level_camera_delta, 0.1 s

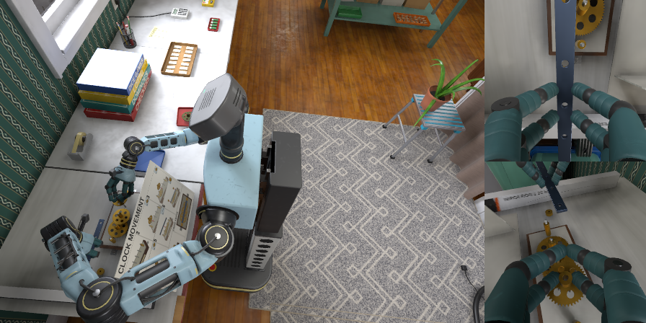R -428 1026 444, -31 58 -75, -93 0 38, 0, tips 18 -5 131, 19 8 130, -19 14 131, -19 -14 131. L -467 1020 240, 0 100 1, 100 0 -8, 12, tips 19 14 131, 19 -15 130, -19 -14 131, -19 14 130. Base. Camera 1166, 6 85 53, 100 -7 0

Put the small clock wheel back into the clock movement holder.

R499501501500500500501t500502499i500496499m500495499r500505498 L500499500500500500488t500485494i501524488m501524488r501475486 B500500500
